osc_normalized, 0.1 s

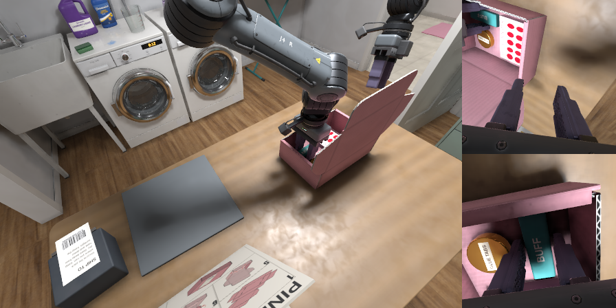R 354 -28 879, 0 0 -100, -100 -5 0, 37. L 352 213 1021, 28 -39 -88, -4 91 -42, 40. Base. Camera 658 -411 1418, -60 26 -76, 49 87 -9

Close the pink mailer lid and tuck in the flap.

[0.000, 0.000, 0.125, 0.000, 0.000, 0.000, 0.06, 0.032, 0.032, 0.086, -0.123, 0.126, 0.041, 0.06, 0.000, 0.000, 0.000]
